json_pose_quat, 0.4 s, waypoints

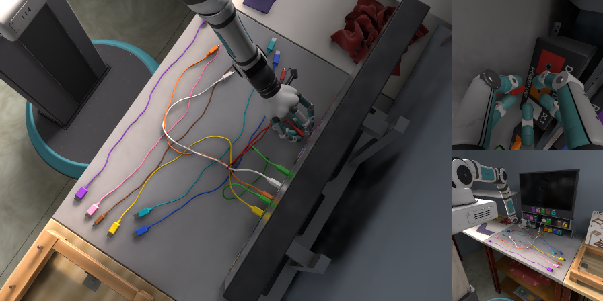R 747 155 31, 77 -14 -62, 39 -67 63, 36, tips 0 -26 146, 24 -8 147, 15 21 146, -15 21 147, -25 -8 147. Base. Camera 748 -244 1274, -11 19 -98, 85 53 1
{"arm": {"position": [0.747, 0.155, 0.031], "rotation": [0.230, 0.835, 0.337, 0.369], "gripper": 0.036, "thumb": [0.000, -0.026, 0.146], "index": [0.024, -0.008, 0.147], "middle": [0.015, 0.021, 0.146], "ring": [-0.015, 0.021, 0.147], "little": [-0.025, -0.008, 0.147]}, "base": [0.000, 0.000, 0.000]}

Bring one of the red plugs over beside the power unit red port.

{"arm": {"position": [0.747, 0.155, 0.025], "gripper": 0.024, "thumb": [0.000, -0.024, 0.146], "index": [0.016, -0.005, 0.147], "middle": [0.010, 0.014, 0.147], "ring": [-0.010, 0.014, 0.147], "little": [-0.021, -0.006, 0.147]}}
